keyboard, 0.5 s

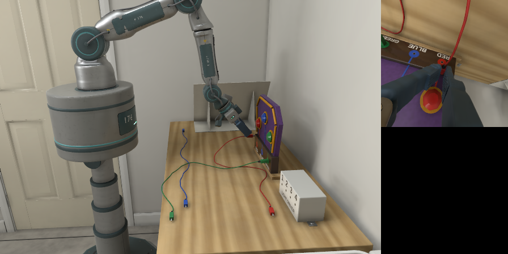R 239 458 1228, 64 77 4, -6 0 100, 9. Base. Camera 562, -1 32 95, 100 3 0

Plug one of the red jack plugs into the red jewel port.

> d4 f40 s1 l1 x9
